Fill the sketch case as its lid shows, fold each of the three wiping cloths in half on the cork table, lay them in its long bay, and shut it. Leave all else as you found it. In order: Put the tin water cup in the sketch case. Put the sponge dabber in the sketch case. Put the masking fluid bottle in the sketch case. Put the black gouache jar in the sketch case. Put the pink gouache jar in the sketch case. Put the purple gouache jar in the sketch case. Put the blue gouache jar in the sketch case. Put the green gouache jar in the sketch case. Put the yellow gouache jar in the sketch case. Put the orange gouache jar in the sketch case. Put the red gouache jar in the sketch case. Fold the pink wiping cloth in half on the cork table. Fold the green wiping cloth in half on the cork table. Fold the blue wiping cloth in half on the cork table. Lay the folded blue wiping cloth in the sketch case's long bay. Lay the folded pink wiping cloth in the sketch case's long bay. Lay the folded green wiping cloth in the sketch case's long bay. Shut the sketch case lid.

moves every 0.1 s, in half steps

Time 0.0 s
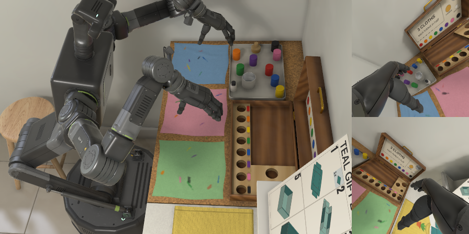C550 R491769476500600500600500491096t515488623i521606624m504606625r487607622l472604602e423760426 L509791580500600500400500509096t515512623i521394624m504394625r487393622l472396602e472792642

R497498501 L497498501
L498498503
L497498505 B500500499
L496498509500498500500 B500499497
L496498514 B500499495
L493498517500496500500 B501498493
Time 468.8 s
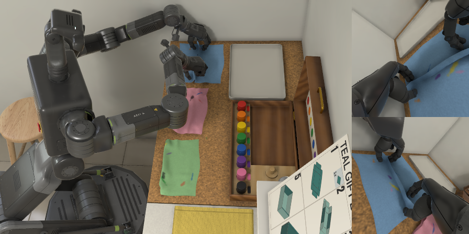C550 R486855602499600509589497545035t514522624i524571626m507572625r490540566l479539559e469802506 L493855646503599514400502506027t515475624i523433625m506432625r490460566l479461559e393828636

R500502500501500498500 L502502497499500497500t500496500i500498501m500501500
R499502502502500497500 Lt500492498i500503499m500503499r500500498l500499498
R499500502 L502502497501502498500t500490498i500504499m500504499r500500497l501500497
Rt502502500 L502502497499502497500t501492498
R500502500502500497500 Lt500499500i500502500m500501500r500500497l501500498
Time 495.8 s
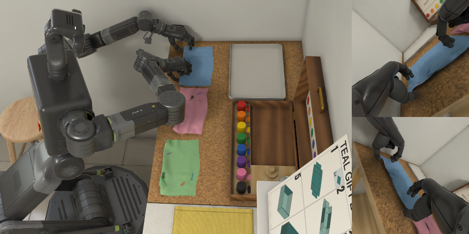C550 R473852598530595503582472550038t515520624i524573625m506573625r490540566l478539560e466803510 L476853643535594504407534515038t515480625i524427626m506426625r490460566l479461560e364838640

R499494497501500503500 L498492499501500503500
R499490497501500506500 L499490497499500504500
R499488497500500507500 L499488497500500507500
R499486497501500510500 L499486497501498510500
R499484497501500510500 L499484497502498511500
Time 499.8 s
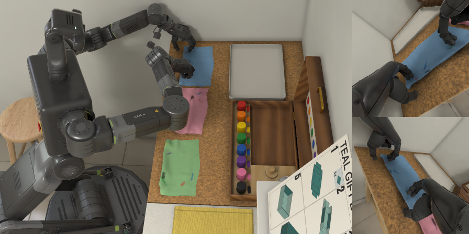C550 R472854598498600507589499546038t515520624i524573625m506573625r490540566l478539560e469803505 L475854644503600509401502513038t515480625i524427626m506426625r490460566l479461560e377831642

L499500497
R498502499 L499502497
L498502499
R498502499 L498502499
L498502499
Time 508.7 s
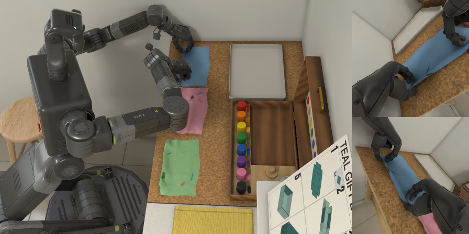C550 R471855598500600509588496546010t515535625i524559626m507559626r490541566l478539560e469804505 L475855644505600508401504513015t514471625i524441625m506440625r490460566l479461560e376832641

R506498499t500506500i500494500m500494500 L508498495t501495500i500504500m500505500
R504500498t500505500i500494500m500494500 L509500497t501492499i500504500m500505500
R504500498t500505500i500494500m500494500 Lt500492499i500504500m500505500
Rt499507499i500493499m499493499 L504498498i500504500m500505500
Rt499508499i499493498m499493499 Lt500494500i500504501m500505500
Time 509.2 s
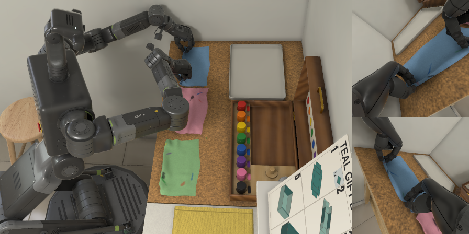C550 R472855598500600509588496546000t516538626i525552626m507553627r490541566l478539560e469803505 L477855643505600508401504513001t515463624i524447625m506447625r490460566l479461560e377832641

Rt499506499i499497499m499497499 L499500497t500495500i500504500m500505500
R501500496t500510496i498495498m499495497r500500499l501500499 Lt500495500i500505499m500505500
Rt500515495i497492498m499492496r500500497l501500497 Lt500492499i500505498m500505499
Rt501517494i497491497m499491496 Lt501492498i499504499m499503498r500500499l500500499
R499500497r500500497 Lt501487496i498505498m499506497r500500498l500500498
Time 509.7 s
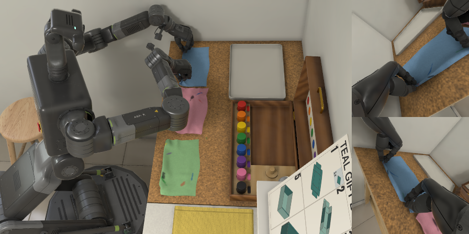C550 R472855598500600509588496546000t515538626i524550626m506552626r490541563l479539557e469803504 L477855643505600508401504513000t514464626i524451625m506449626r490460566l478461560e377832641

Rm500492496r500500497l501500498 Lt502482494i498507497m499508496r500500497l501500497
Rl501501498 Lr500500497
R499500497r500500497l500500498 L501500498r500500497l501499497
R499496497498498499500r500500497l500500498 L501498498r500500497
R501492498l500500498 L501494498498500499500r500500497l500500498
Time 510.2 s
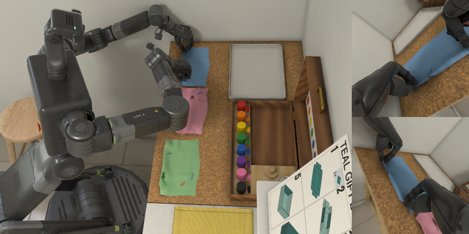C550 R472855598500600508588496547000t515538626i524550626m507552626r490540559l479540554e469803504 L477855643505600508401504513000t515463626i525452625m507450626r490460561l479460556e378832641

R501488498498500496500r500501497l500501498 L501488498499500497500r500500497l500500498
R501484498498500496500l500501498 L501484498l500500498
R499482497496500495500 L501480498501500496500r500499497l500499498
R502482497498500496500t502517494r499501499l500501499 L501480498l500499498
R501484498498500496500l500501499 L502482497501500496500r500499498l500499498
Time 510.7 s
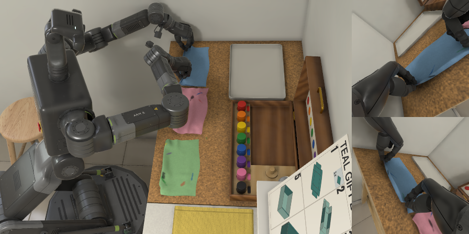C550 R473852598503600506588494547000t514538626i524550626m507551626r490542557l478541551e469801506 L478852643508599508401507513000t515462625i525452625m507450626r490459558l478459552e378831641

R502486497498500496500r499501499 L502484497r500499498l500499498
R501488498r500501499 L501486498499498497500
R501490498499500497500 L500488500r500499499
Lr499498499
Rr500501500
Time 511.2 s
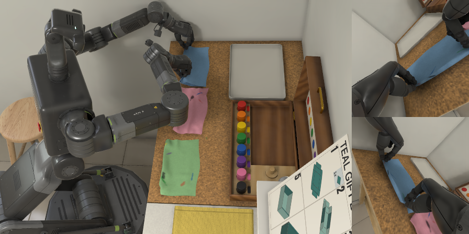C550 R474850598505600505588493547000t514538626i523550625m507551626r490543556l478542551e469799506 L478850643509599507401508512000t515462625i525452625m507450626r490457556l478458551e378831641

L499498497
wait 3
R499494497 L501494498501502498500
R502490497499500497500 L502490497
R505484496 L504484498501502496500
R508482495501500496500 L507480497499500494500
R509476497499498494500 L509476497499502494500
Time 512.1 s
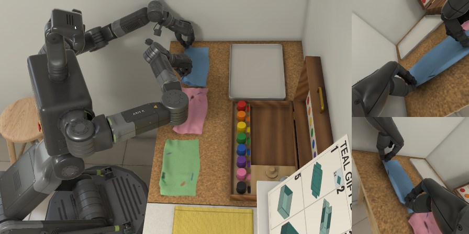C550 R475848598507600505588492547000t514538626i523550625m507551626r490543556l478542551e469798506 L479848643511599507401510513000t515462625i525452625m507450626r490457556l478458551e378831641

R512472496500498493500 L512472496500502493500
R515468495498500492500 L514468497500502493500
R518464495501500491500 L515462495499502490500
R519460496499500490500 L517460497499504490500
R519462496498498492500 L518462495499504490500
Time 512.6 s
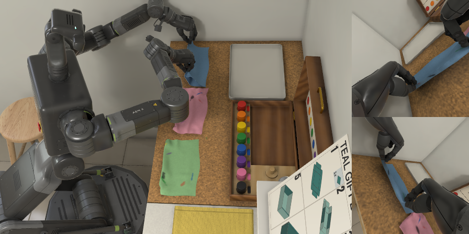C550 R479841597514599505587486548000t514538626i523550625m507551626r490543556l478542551e470793506 L483841643518598506403517515000t515462625i525452625m507450626r490457556l478458551e381829641

R519462496498498492500 L519462496498502492500
R519464496500500493500 L520462494498502492500
R523462494500500493500 L520462494499502494500
R523464494500500493500 L522462495499502494500
R525464495499500494500 L522464495499502494500
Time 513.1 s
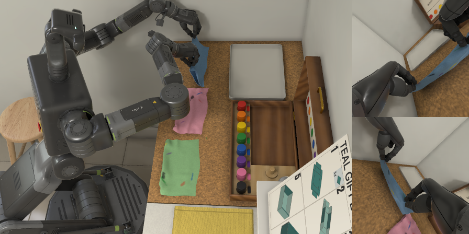C550 R484832597519598504585481549000t514538626i523549625m507551626r490543556l478542551e471788505 L488832642524597505404523516000t515462625i525452625m507450626r490457556l478458551e386826641

R522466495497500493500 L523466494499502494500
R523464494497500493500 L523464494499502494500
R522464493499500494500 L522462493499502494500
R522462493499500494500 L519462493500502493500
R517462492499500494500e501488496 L517462492
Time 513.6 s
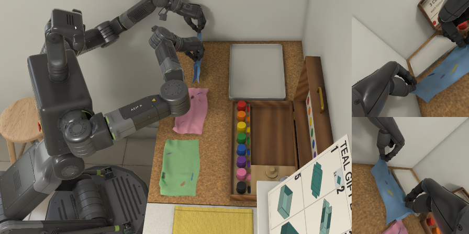C550 R490824596524597502585478549000t514538626i523549625m507551626r490543556l478542551e471783504 L494824641528596503405527518000t515462625i525452625m507450626r490457556l478458551e392823640

R514462493499500494500 L513462494501502496500
R510464492501500496500 L512464493501502496500
R507468493501500496500 L507468493
R504474493 L504472493501500496500
R504478493 L503478495
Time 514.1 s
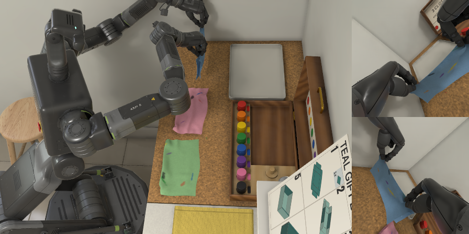C550 R493817595527596502584475549000t514538626i523549625m507551626r490543556l478542551e471780503 L497817640531595503406530519000t515462625i525452625m507450626r490457556l478458551e395820639

R503482495499500497500 L503482495
hold
L499494497500502500500
hold
hold
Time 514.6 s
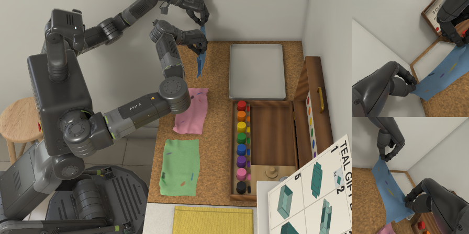C550 R494815595529596501583475549000t514538626i523549625m507551626r490543556l478542551e471778502 L498815639532595502407531519000t515462625i525452625m507450626r490457556l478458551e396819639

hold
hold
hold
hold
hold
